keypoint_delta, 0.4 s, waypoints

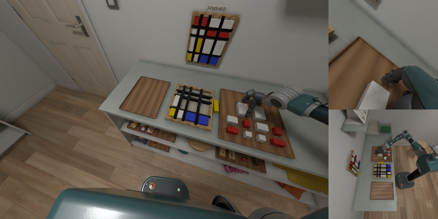R 465 499 376, 1 100 0, 31 0 95, 93, tips 15 -7 124, 24 101 126, 6 101 125, -9 40 66, -21 39 60. Base. Camera 553, 0 81 58, 100 0 0

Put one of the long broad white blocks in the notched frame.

R499521503501499505498499496i500500500m500500500r500500500l500500500 B500500500
